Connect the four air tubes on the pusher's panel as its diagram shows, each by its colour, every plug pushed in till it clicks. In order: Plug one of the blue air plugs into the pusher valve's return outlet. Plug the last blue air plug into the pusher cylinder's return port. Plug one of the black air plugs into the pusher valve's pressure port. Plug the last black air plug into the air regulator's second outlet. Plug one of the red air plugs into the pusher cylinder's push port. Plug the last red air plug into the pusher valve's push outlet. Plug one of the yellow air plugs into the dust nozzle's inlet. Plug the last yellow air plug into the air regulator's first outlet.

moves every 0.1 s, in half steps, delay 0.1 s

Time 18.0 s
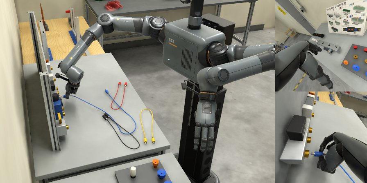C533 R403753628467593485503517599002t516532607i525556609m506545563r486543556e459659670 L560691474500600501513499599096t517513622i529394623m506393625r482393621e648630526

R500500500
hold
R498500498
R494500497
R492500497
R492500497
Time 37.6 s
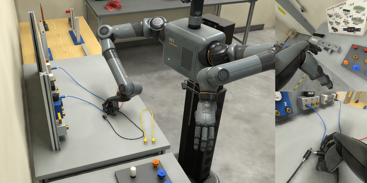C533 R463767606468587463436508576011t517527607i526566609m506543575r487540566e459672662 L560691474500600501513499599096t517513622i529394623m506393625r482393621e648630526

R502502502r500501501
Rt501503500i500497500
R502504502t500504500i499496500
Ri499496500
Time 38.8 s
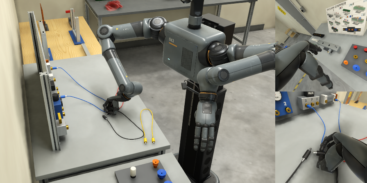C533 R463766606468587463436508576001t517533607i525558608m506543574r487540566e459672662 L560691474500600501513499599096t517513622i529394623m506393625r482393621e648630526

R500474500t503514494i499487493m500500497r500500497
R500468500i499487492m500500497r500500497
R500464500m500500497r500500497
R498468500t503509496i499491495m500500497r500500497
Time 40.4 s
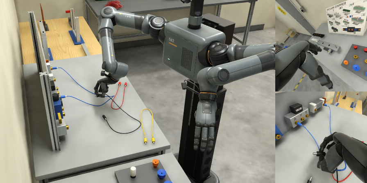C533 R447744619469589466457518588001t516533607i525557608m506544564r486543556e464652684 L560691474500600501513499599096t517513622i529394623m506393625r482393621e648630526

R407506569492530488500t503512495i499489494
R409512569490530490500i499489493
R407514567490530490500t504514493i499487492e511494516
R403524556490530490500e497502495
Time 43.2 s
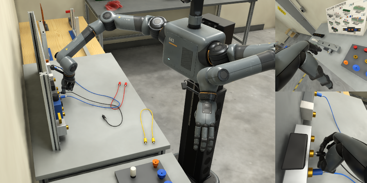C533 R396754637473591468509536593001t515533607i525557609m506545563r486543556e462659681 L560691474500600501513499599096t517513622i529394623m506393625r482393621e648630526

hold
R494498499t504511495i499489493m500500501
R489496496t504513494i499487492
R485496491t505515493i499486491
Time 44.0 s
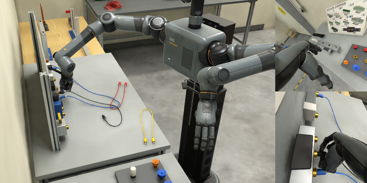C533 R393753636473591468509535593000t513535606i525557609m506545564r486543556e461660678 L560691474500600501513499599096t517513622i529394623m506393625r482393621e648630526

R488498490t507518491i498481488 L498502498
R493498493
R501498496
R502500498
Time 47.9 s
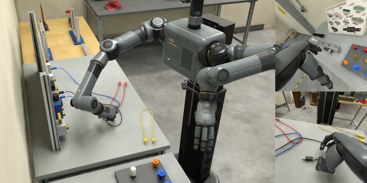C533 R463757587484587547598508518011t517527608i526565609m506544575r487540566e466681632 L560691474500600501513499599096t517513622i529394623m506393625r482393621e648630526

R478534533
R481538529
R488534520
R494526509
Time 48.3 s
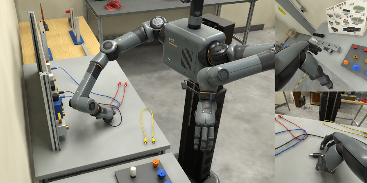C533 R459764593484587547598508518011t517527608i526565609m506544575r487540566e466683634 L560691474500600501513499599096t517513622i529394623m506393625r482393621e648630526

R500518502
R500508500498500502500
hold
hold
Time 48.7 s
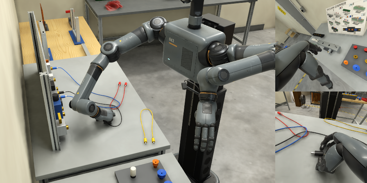C533 R458767594484587546598509518011t517527608i526565609m506544575r487540566e467685634 L560691474500600501513499599096t517513622i529394623m506393625r482393621e648630526

hold
hold
R500502500t500502500i500498500
R500504500t500505500i500495500
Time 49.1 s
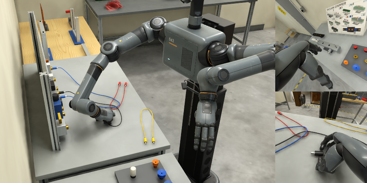C533 R458767594484587546598509518011t517527608i526565609m506544575r487540567e466685635 L560691474500600501513499599096t517513622i529394623m506393625r482393621e648630526

hold
Ri500495500
R500504500i500495500
Ri500495500
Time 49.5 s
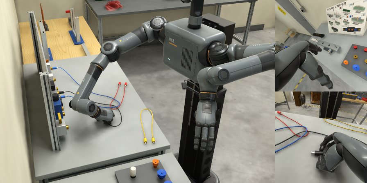C533 R458767594484587546598509518004t518531608i525560609m506544575r487540566e467685634 L560691474500600501513499599096t517513622i529394623m506393625r482393621e648630526

R502502500t500500499i500497498
R500498502t500507497i499491495m500500498r500500498
R500490502t501514494i499486492m500500497r500500497
R500478500t501511496i499490495
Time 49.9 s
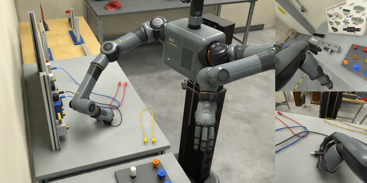C533 R458767594484587546598509518002t517531607i525557608m506544574r487540566e466685635 L560691474500600501513499599096t517513622i529394623m506393625r482393621e648630526

R500470498t502507498i500494498m500500497r500500497
R500468500m500500497r500500497
R500466502m500500497 L500500500
R500468500m500500497r500500497
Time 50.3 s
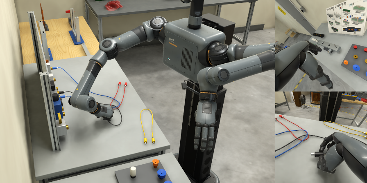C533 R458760594484587546598509518002t516532608i525556609m506544570r487540562e465682637 L560691474500600501513499599096t517513622i529394623m506393625r482393621e648630526

R500480500
Rm500500497r500501497
hold
R500500500m500500497r500501498
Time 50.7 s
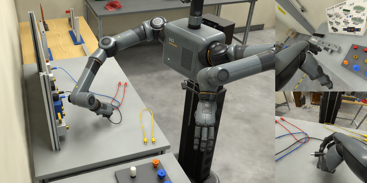C533 R458757594484587546598509518002t516532608i525556609m506544567r487541559e463680638 L560691474500600501513499599096t517513622i529394623m506393625r482393621e648630526

R498498502500498500500
R491484506497486504500
R482468511492472509500m500501499r500501499
R471454515485458514500
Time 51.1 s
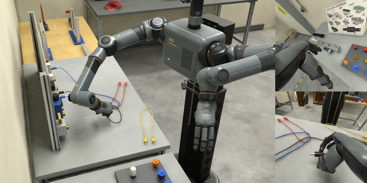C533 R457755595479588543596511525002t516532608i525556609m506544564r487541557e463678639 L560691474500600501513499599096t517513622i529394623m506393625r482393621e648630526

R464446520479448515500
R457450523478444512500t502508496i500493496r500501500
R453464526478444510500t502507497
R446482529476444508500
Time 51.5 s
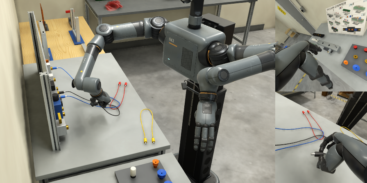C533 R448745598458589517578526556002t516532608i525556609m506545564r486543556e459666649 L560691474500600501513499599096t517513622i529394623m506393625r482393621e648630526

R440496530477444506500
R434510529475444502500
R433520525476444500500t502508496
R434528517476444498500
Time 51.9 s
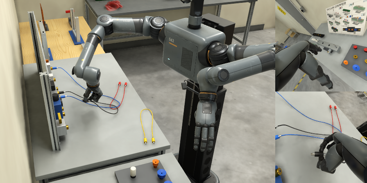C533 R434745603456588482548541577002t516532608i525556609m506545564r486543557e458659664 L560691474500600501513499599096t517513622i529394623m506393625r482393621e648630526

R436534505476444496500t502510496i499491495
R436534495477450492500t502511495i499490494e506506525
R439530487481458493500t503512494i499489493e501514504
R452520485491476496500t504514494i499488493
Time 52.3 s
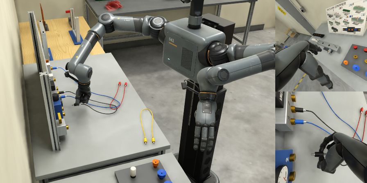C533 R421751603473584453519553583001t515532607i525556609m506545564r486543557e460660674 L560691474500600501513499599096t517513622i529394623m506393625r482393621e648630526

R470508489496492499500t504515493i499486492
R485500493
Rt503511495i499490494m500500499
Rt503506497i499494496r500500499
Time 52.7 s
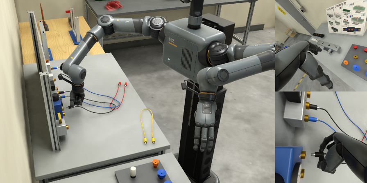C533 R415753601477583448513555582001t515533607i525555609m506545564r486543557e460662672 L560691474500600501513499599096t517513622i529394623m506393625r482393621e648630526

R500500500
hold
hold
hold
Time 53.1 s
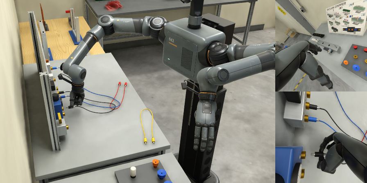C533 R415753601477583448513555582002t516532607i525556609m506545563r486543556e460662672 L560691474500600501513499599096t517513622i529394623m506393625r482393621e648630526

R497500495500504500500t503509497i500493496r500500501
R491502492498510500500t503509496i499492495
R489502492t503510496
R489502494500504500500
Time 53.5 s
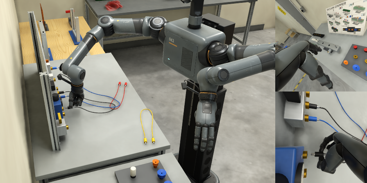C533 R414754599475582449517556581002t516532607i525556609m506545563r486543556e460663671 L560691474500600501513499599096t517513622i529394623m506393625r482393621e648630526

R492500497
hold
hold
R500498500
R498496498
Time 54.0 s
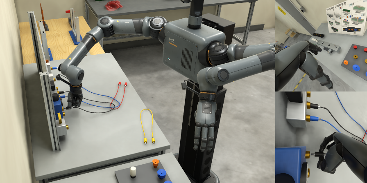C533 R412754599475582449517556581002t516532607i525556609m506545563r486543557e459663669 L560691474500600501513499599096t517513622i529394623m506393625r482393621e648630526

hold
R496498497
R494500499
R494500499
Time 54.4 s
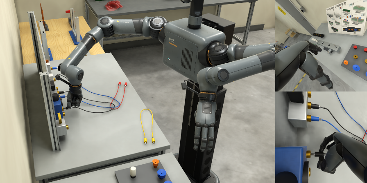C533 R412753598475582449517556581002t516532607i525556609m506545563r486543557e459663669 L560691474500600501513499599096t517513622i529394623m506393625r482393621e648630526

R496500499
hold
hold
R492498499t503510496i499490495
R486498498
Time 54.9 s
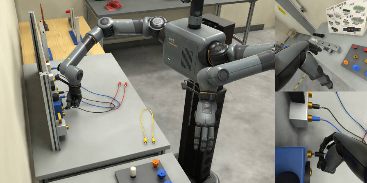C533 R411753598475582449517556581002t516532607i525556609m506545563r486543557e459664668 L560691474500600501513499599096t517513622i529394623m506393625r482393621e648630526

R483498493t504512495i499489493m500500501
R481498491t504514493i499487491
R477498490t505516493i499485490
R475498490t506517492i499483489
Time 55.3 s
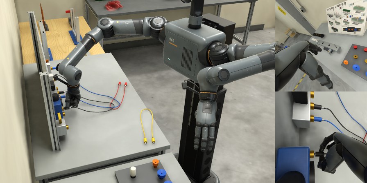C533 R409753598475583449518555581000t515534607i525556609m506545563r486543557e459664667 L560691474500600501513499599096t517513622i529394623m506393625r482393621e648630526

R477498490t508518491i499481487
R487498492
R493498495
R500498498
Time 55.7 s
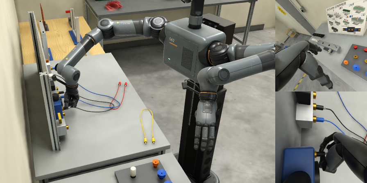C533 R408753597475583450518555582000t513535606i525556609m506545564r486543557e459665666 L560691474500600501513499599096t517513622i529394623m506393625r482393621e648630526

R502500500
R504500503
R504500501
Rt508516492i499483488m500500499
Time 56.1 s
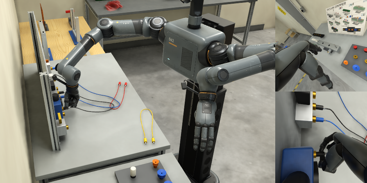C533 R408753597474582449517556581000t514535607i525556609m506545564r486543557e459664667 L560691474500600501513499599096t517513622i529394623m506393625r482393621e648630526

Rt507511495i499486491r500500499
Ri499487491
Rt505507497i499491495
Rt502503499i500497498r500500501
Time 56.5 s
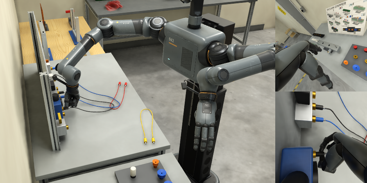C533 R408753597475582449517556581000t514534607i525556609m506545563r486543556e459664667 L560691474500600501513499599096t517513622i529394623m506393625r482393621e648630526

R500500500t499500500i500501500r500500501
Rt499499500
R502498502500502500500t500499500i500502500
R510478512502508502500t500498500i500502500
R524456525506518503500t501494501i501507500m500500502r500499501
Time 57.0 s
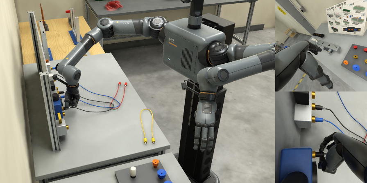C533 R409753598474582449518556581003t514532608i525558609m506545563r486543557e459664667 L560691474500600501513499599096t517513622i529394623m506393625r482393621e648630526

R547444545511534504500t502494500i501507499m500500506r500499505
R566446561516548503500t503496500
R575460572518554503500i500502500m500500506r500499505
R575476580520558502500m500500506r500499505
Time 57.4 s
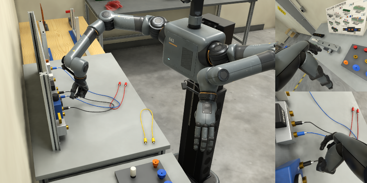C533 R419741609459585466539550578012t516527608i526565608m506545568r487542561e460656675 L560691474500600501513499599096t517513622i529394623m506393625r482393621e648630526

R575486582521558498500
R574494584519556495500m500499504r500499504
R576498587519556495500
R576500587519558493500e518484536
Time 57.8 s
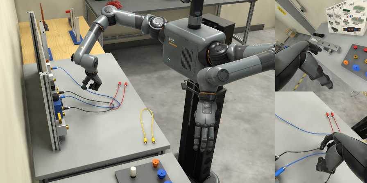C533 R437739630452588501572539558011t517527608i526565609m506544574r487540567e465652686 L560691474500600501513499599096t517513622i529394623m506393625r482393621e648630526

R574500586518558491500
R572500586516558489500
R572504586515558486500
R570508586515558484500
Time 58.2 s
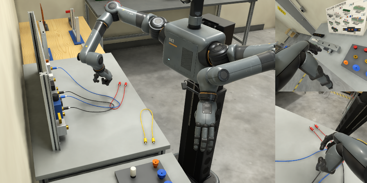C533 R452739647462589527590529531011t517527608i526565609m506544575r487540567e469649693 L560691474500600501513499599096t517513622i529394623m506393625r482393621e648630526

R567520583513558484500
R561536580511558484500
R553556570509558481500
R546572561507554481500
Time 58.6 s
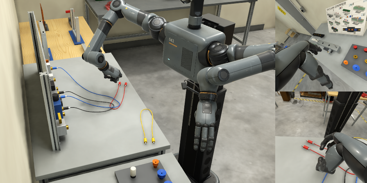C533 R467745666488588546598518491011t517527608i526565609m506544575r487540567e476648702 L560691474500600501513499599096t517513622i529394623m506393625r482393621e648630526

R532566546504542487500
R521546532501530492500
R511524516501516496500
hold
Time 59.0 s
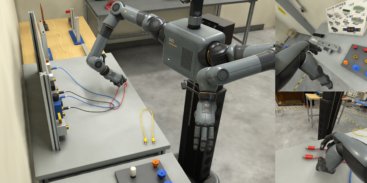C533 R474757675510587549593509464011t517527608i526565609m506544575r487540567e477652705 L560691474500600501513499599096t517513622i529394623m506393625r482393621e648630526

hold
hold
hold
hold
R500512520497500491500
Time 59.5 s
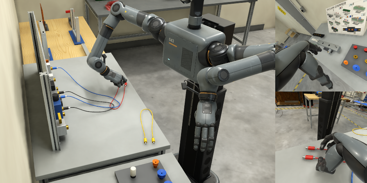C533 R474757675510587549593509464011t517527608i526565609m506544575r487540567e477652705 L560691474500600501513499599096t517513622i529394623m506393625r482393621e648630526

R501526539497502485500
R501534539498502487500
R501534529499500492500
R501530516
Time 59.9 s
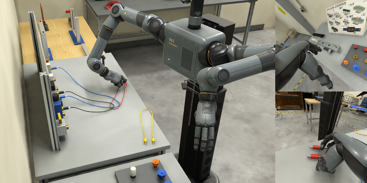C533 R474762681518586547593502463011t517527608i526565609m506544575r487540567e476655704 L560691474500600501513499599096t517513622i529394623m506393625r482393621e648630526

R501522506500500498500
hold
hold
R500502502
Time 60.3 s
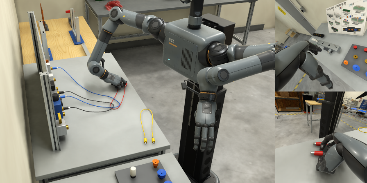C533 R474766683520586547593499463011t517527608i526565609m506544575r487540567e475659703 L560691474500600501513499599096t517513622i529394623m506393625r482393621e648630526

hold
hold
hold
Rt501505500i500495500
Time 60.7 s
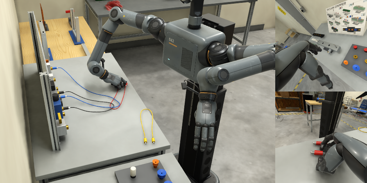C533 R474767683520586547593499463011t517527608i526565609m506544575r487540567e475659703 L560691474500600501513499599096t517513622i529394623m506393625r482393621e648630526

R500502500
Ri499495500
Rt500502500i500495500
Ri500495500
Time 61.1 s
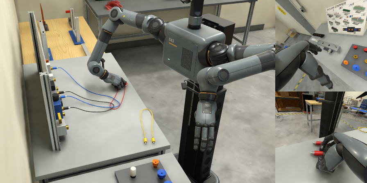C533 R474767683520586547593499463005t518531608i525561609m506544575r487540567e475659703 L560691474500600501513499599096t517513622i529394623m506393625r482393621e648630526

Rt500501500i500500499
R500498500t500503498i499494497m500500499r500500499
R500494500t501510496i499489494m500500497r500500497
R500488500t501510495i499488494
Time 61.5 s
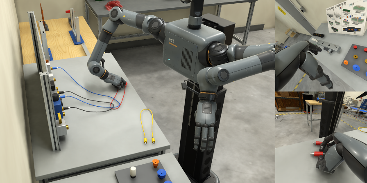C533 R474767683519586547593499463003t518532607i525558609m506544575r487540567e475659703 L560691474500600501513499599096t517513622i529394623m506393625r482393621e648630526

R500482500t501506498i500493497m500500497r500500497
R500474500m500500497r500500497
R500468500m500500497r500500497
R500466500m500500497r500500497
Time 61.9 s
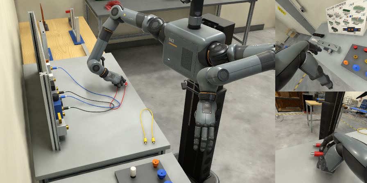C533 R474763683519586547593499463002t517532607i525556609m506544571r487540563e476656704 L560691474500600501513499599096t517513622i529394623m506393625r482393621e648630526

R500468500
R500480500m500500497r500500497
hold
hold
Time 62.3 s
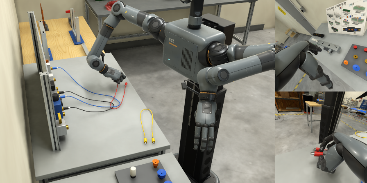C533 R474756683519586547593500463002t517532608i525556609m506544568r487540560e478652706 L560691474500600501513499599096t517513622i529394623m506393625r482393621e648630526

Rm500500497r500501498
R496496501500498500500
R482482501498484502500
R464464500497468504500m500501499r500502499
